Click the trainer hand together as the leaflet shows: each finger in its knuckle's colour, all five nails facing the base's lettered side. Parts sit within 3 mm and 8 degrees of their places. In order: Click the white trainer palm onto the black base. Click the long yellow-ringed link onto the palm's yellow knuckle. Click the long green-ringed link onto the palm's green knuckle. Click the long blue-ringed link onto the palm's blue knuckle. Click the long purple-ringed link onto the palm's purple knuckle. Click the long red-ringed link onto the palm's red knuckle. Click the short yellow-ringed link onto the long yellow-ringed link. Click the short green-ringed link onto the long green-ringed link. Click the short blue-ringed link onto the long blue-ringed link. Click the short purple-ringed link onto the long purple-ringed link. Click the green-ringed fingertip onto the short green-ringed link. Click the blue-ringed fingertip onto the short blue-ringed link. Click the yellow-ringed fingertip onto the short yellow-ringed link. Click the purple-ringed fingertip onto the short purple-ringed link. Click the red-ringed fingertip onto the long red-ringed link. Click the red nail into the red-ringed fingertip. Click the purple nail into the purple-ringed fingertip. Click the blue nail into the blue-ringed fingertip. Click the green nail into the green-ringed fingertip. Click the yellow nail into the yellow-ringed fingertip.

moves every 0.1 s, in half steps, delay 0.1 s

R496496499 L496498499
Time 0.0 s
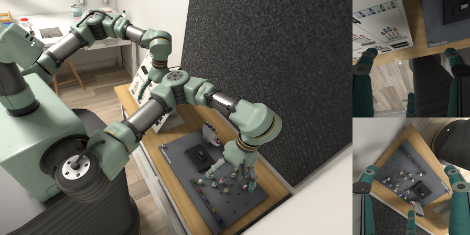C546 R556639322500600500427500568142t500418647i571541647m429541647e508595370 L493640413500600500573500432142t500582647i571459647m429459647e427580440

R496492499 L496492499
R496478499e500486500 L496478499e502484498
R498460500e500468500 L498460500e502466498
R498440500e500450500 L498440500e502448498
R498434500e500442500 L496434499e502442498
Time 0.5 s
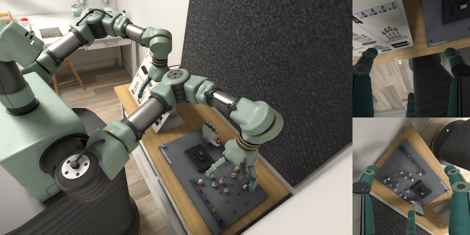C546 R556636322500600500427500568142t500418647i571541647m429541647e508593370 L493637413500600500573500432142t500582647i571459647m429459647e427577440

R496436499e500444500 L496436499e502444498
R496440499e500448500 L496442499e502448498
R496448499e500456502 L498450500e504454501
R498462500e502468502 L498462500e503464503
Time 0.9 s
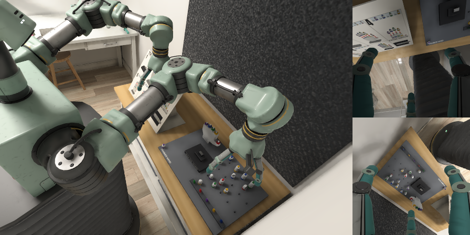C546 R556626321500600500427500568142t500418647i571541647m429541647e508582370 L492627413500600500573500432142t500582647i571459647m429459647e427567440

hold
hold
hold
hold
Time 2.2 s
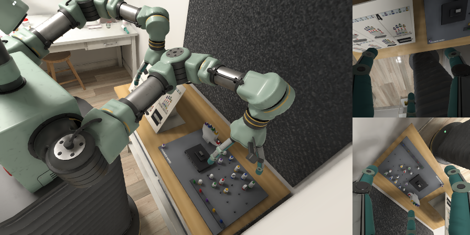C546 R556621329500600500423500564142t500418647i571541647m429541647e505577375 L487622417500600500577500436142t500582647i571459647m429459647e421562440

B491497560
B490496567
B489496573
B488495579
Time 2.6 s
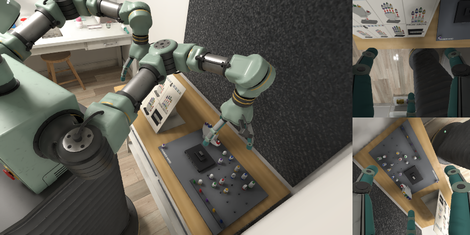C546 R552621349500600500414500551142t500418647i571541647m429541647e495577386 L470622425500600500586500449142t500582647i571459647m429459647e401562437

B488495583
B488495585
B487495587
B487495587
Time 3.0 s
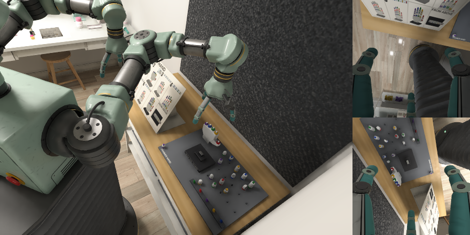C546 R542621376500600500405500530142t500418647i571541647m429541647e478577399 L445622431500600500595500470142t500582647i571459647m429459647e374562428

B487495586
B488495584
B488495581
B489495576
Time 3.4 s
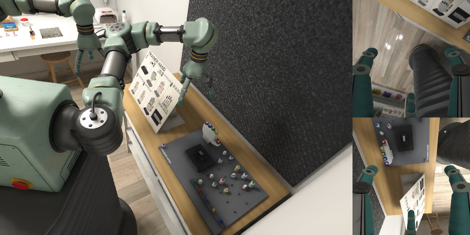C546 R524621402500600500400500506142t500418647i571541647m429541647e456577409 L417622432500600500600500494142t500582647i571459647m429459647e349562411

B490496569
B491497562
B492497555
B493497547
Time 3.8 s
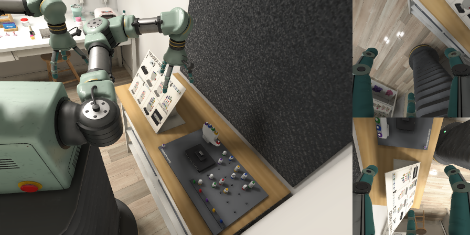C546 R506621419500600500401500486142t500418647i571541647m429541647e438578413 L394622427500600500599500514142t500582647i571459647m429459647e332562394

B494498537
B496499527
B498499517
hold
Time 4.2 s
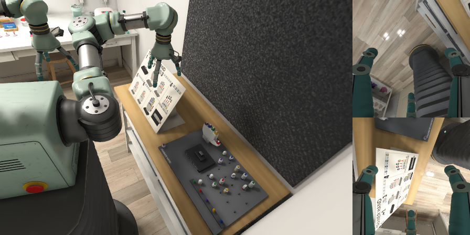C546 R494621427500600500403500475142t500418647i571541647m429541647e427578413 L382622423500600500597500525142t500582647i571459647m429459647e325562382

hold
hold
hold
hold
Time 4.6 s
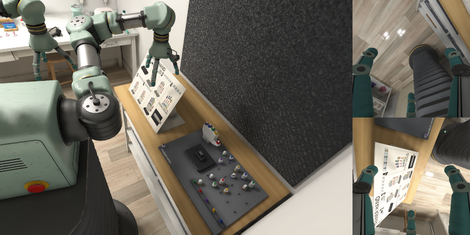C546 R492621428500600500404500474142t500418647i571541647m429541647e426578413 L381622423500600500596500526142t500582647i571459647m429459647e324562381

hold
hold
hold
E497500
E479499
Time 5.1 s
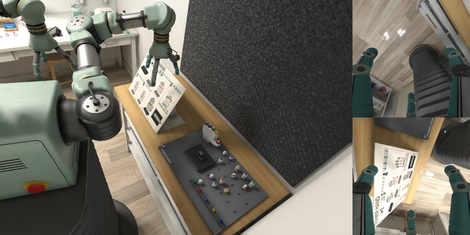C546 R492621428500600500404500474142t500418647i571541647m429541647e426577413 L381622422500600500596500526142t500582647i571459647m429459647e324562381

E449497
E415495
E390494
E381493
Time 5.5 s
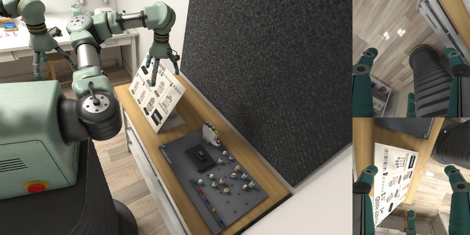C546 R492621428500600500404500474142t500418647i571541647m429541647e426577413 L381622422500600500596500526142t500582647i571459647m429459647e324562381

E393494
E423496
hold
hold
